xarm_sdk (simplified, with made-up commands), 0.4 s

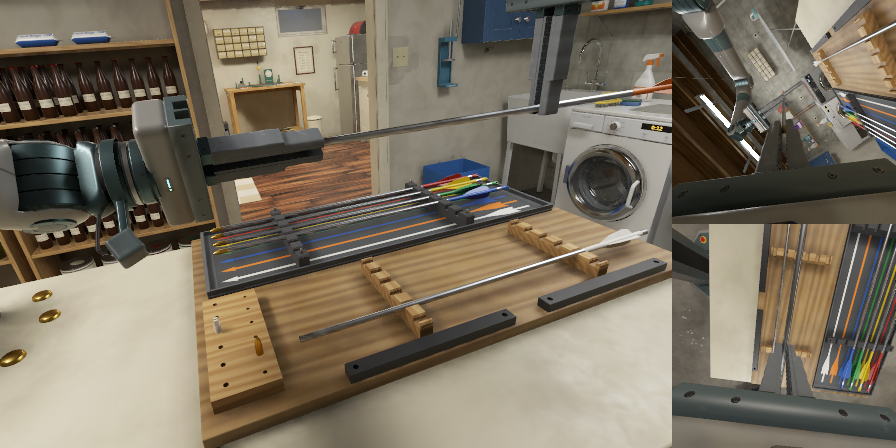R 502 -399 285, 0 0 -100, 98 -22 0, 8. L 574 -70 278, -21 -98 0, 45 -10 -89, 8. Base. Camera 202 128 373, 78 -47 -42, -54 -84 -7
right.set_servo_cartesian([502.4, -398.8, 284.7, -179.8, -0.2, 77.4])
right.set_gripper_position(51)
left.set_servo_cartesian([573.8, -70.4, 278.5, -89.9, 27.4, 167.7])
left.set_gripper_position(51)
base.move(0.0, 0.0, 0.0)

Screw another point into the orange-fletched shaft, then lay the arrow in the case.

right.set_servo_cartesian([502.2, -399.3, 284.5, -179.8, 0.0, 77.5])
right.set_gripper_position(0)
left.set_servo_cartesian([573.5, -70.5, 279.4, 87.2, 87.6, -15.3])
left.set_gripper_position(0)
base.move(0.2, -0.1, 0.0)
